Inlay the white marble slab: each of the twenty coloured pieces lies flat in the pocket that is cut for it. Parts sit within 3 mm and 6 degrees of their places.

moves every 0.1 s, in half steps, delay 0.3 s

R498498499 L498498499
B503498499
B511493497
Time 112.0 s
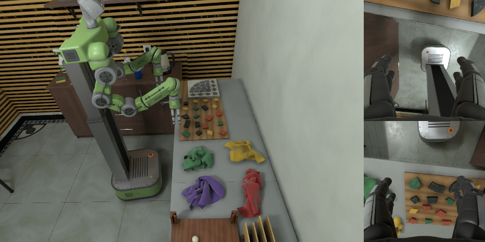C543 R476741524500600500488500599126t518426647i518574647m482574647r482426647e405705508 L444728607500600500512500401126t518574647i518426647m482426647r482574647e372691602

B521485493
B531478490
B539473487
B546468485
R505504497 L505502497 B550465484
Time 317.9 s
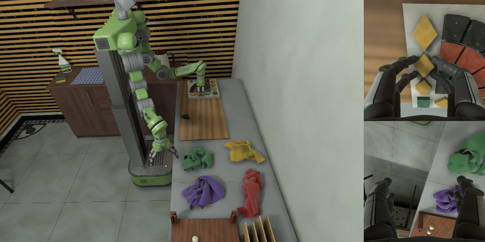C543 R462738432500600500596500528126t518426647i518574647m482574647r482426647e434701500 L525770629500600499501501600026t519521647i518479646m482479647r482521646e449718632

L463484427500510500500
L453492410500512500500
L449498399500514502500
L449500397500516502500
L449500397500516502500
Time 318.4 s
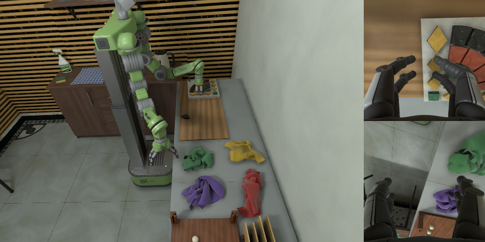C543 R462738432500600500596500528126t518426647i518574647m482574647r482426647e434701500 L520763619501600500506500600035t519525647i518474646m482474647r482526646e445717630

L447500399498514500500
L447500397498514500500
L447504397498514502500
L449510397498516502500
L452518406498514502500
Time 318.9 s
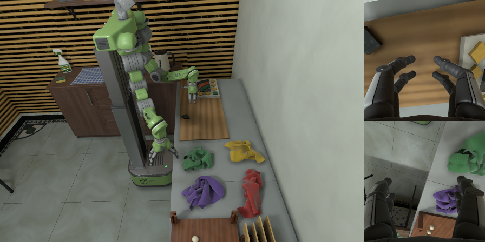C543 R462738432500600500596500528126t518426647i518574647m482574647r482426647e434701500 L507763591501600501519499598035t519525647i518474646m482474647r482526646e439718624

L458524417498512500500
L470524445498508500500
L484520473
L493512491496502499500
hold
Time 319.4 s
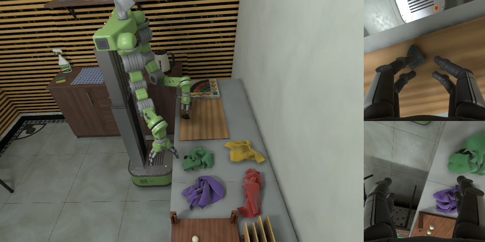C543 R462738432500600500596500528126t518426647i518574647m482574647r482426647e434701500 L494767564500600501532499595035t519525647i518474646m482474647r482526646e439719616

hold
hold
L498510502500502502500
L498520502500504502500
L497522504
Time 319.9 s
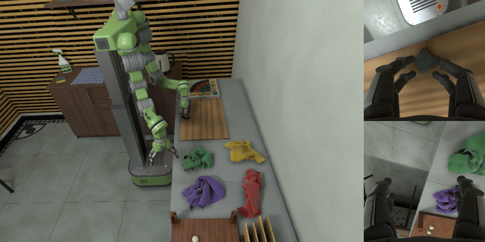C543 R462738432500600500596500528126t518426647i518574647m482574647r482426647e434701500 L492770560500600500534500594035t519525647i518474646m482474647r482526646e438719615

L499518504
L500510502
hold
L498498502
Lt500497500i500503500m500503500r500498500
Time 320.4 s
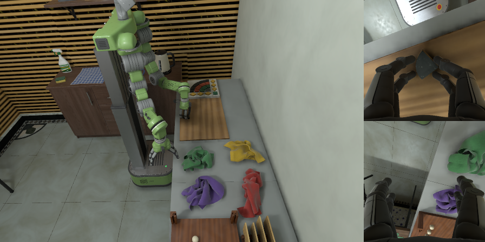C543 R462738432500600500596500528126t518426647i518574647m482574647r482426647e434701500 L492774561499600500536500593035t519525647i518474646m482474647r482526646e438720615

Lt500495500i500505500m500505500r500496500
Lm500505500
Lt499500500i500501500m500505500r500496500
Lm500500499r500496501
Lt500498499i500502499m500502499r500499500
Lt500493498i500507498m500507498r500495498
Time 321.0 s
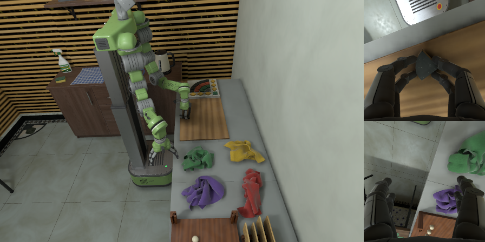C543 R462738432500600500596500528126t518426647i518574647m482574647r482426647e434701500 L492774560499600500536500593030t519522647i518477647m482477647r482523646e438720615

Lt500490497i500512496m500513496r500490496
Lt500490497i500514496m500515495r500487496
Lr500488496
hold
Lm500513496
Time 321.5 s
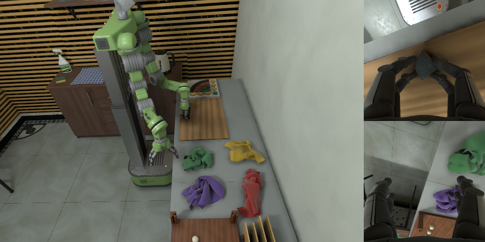C543 R462738432500600500596500528126t518426647i518574647m482574647r482426647e434701500 L492775560499600500536500593027t519521646i518478646m482479646r482521646e438720615

hold
L498496502
L498480502
L500462502
L504454511500506500500
L510454524500516500500
L529464551500534500500
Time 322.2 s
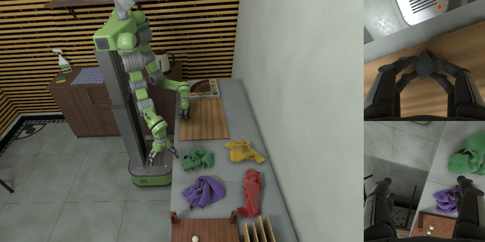C543 R462738432500600500596500528126t518426647i518574647m482574647r482426647e434701500 L492772560500600500536500593027t519521646i518479646m482479646r482521646e438720615

L547478578502554500500
L558490596502566500500
L565496605500572500500
L566500609500576500500
L566500609500576498500
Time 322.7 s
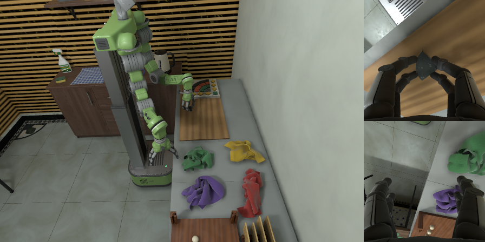C543 R462738432500600500596500528126t518426647i518574647m482574647r482426647e434701500 L500763573500600500563500578027t519521646i518479646m482479646r482521646e439718618

L566500609502576498500
L566500609502576498500
L566498609504576501500
L568498610505576505500
L568500608508576511500
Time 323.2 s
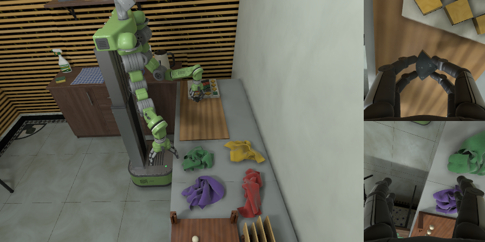C543 R462738432500600500596500528126t518426647i518574647m482574647r482426647e434701500 L518763602499600499598501519027t519521646i518479646m482479646r482521646e445715625

L569504606512574516500
L564504599511570518500
L553506587508562515500
L535506560505542509500
L517504531502522502500
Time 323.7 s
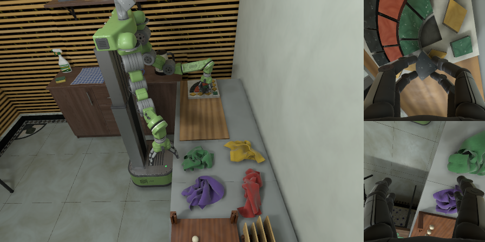C543 R462738432500600500596500528126t518426647i518574647m482574647r482426647e434701500 L537764631490599508586513451027t519521646i518479646m482479646r482521646e463706630

L504500513
hold
hold
L500500500
hold
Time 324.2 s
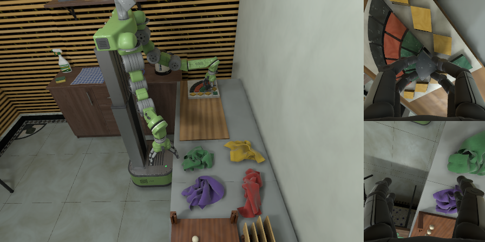C543 R462738432500600500596500528126t518426647i518574647m482574647r482426647e434701500 L543765642486598514569519431027t519521646i518479646m482479646r482521646e474699633

hold
L498502502
L496506501500502500500
L496510499
L498510500
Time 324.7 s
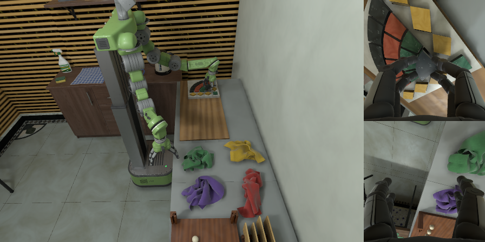C543 R462738432500600500596500528126t518426647i518574647m482574647r482426647e434701500 L544765642487598514569519431027t519521646i518479646m482479646r482521646e474699633

L500508502
L500508502
L498508502
L498508502t500493498i500509498m500509498r500491497
Lt500498499i500503499m500503499r500497499
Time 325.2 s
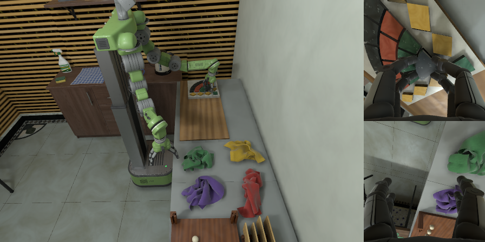C543 R462738432500600500596500528126t518426647i518574647m482574647r482426647e434701500 L543768642487598514569519430027t519521646i518479646m482479646r482521646e475700633

Lt500501500i500499500m500499500r500501500
Lt500501500m500499500r500501500
Lt500502500i500498500m500498500r500502500
Lt500502500i500498500m500498500r500502500
Lt500503500i500498500m500497500r500503500
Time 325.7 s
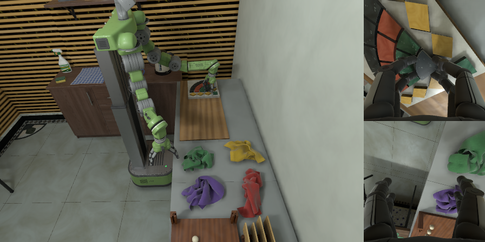C543 R462738432500600500596500528126t518426647i518574647m482574647r482426647e434701500 L543770642487598514569519430030t519523646i518477647m482478646r482522646e475700633

Lt500502500r500502500
hold
hold
L498490502
L496478501t500503500i500497500m500498500r500502500
L493472493496502497500t500508500i500491500m500492500r500508500
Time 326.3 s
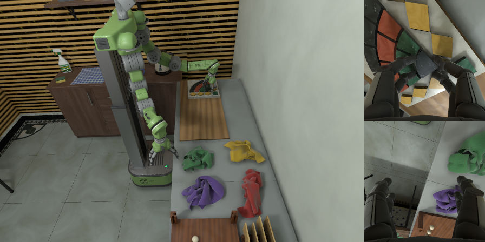C543 R462738432500600500596500528126t518426647i518574647m482574647r482426647e434701500 L543770642487598514569519430035t519526646i518475647m482474646r482525646e475700633

L487472482493506495500t499513500i500486500m500486500r500514500
L471480455485514490500t499516500i500483500m500483500r500517500
L456486429480520485500t500517500i500482500m500482500r500519500
L447490411482526487500t500514500i500485500m500485500r500515500
L445490400489530492500
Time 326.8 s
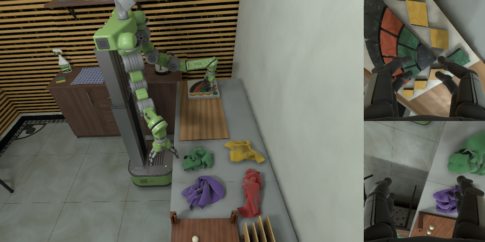C543 R462738432500600500596500528126t518426647i518574647m482574647r482426647e434701500 L542764639491599511567514427056t519536647i518464647m482465647r482535647e472701633

L443482396494530497500
L443470396498530502500
L445466396498530502500
L445466396498530502500
L443466394500530502500
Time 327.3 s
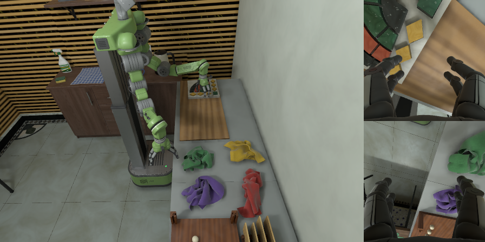C543 R461738432500600500596500528126t518426647i518574647m482574647r482426647e434701500 L528760612500600501547501412090t518553647i518447647m482447647r482552647e453708627

L443464394500530502500
L446466403498528502500
L454472416498524502500
L468482444498516502500
L482488471498508502500
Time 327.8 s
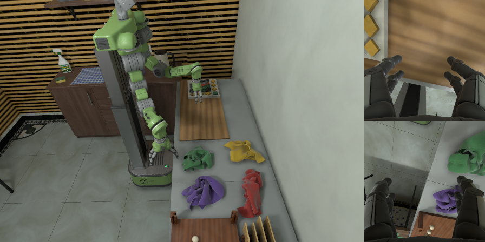C543 R462738432500600500596500528126t518426647i518574647m482574647r482426647e434701500 L513750584500600501520501402090t518553647i518447647m482447647r482553647e447705620

hold
L498498500
L500498502500500500500
hold
hold
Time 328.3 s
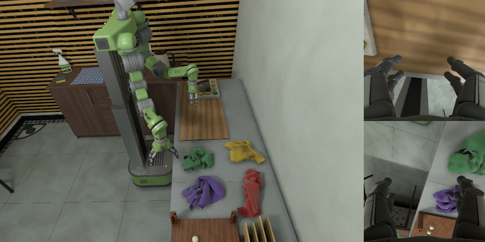C543 R462738432500600500596500528126t518426647i518574647m482574647r482426647e434701500 L507747573500600500510500401090t518553647i518447647m482447647r482553647e446703616

L498500502
hold
hold
hold
hold
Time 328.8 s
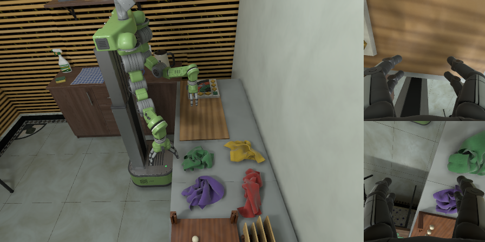C543 R462738432500600500596500528126t518426647i518574647m482574647r482426647e434701500 L508747573500600500510500401090t518553647i518447647m482447647r482553647e446703615

hold
hold
hold
hold
hold
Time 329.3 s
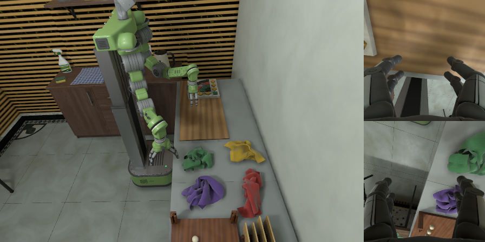C543 R462738432500600500596500528126t518426647i518574647m482574647r482426647e434701500 L508747573500600500510500401090t518553647i518447647m482447647r482553647e446703616

done
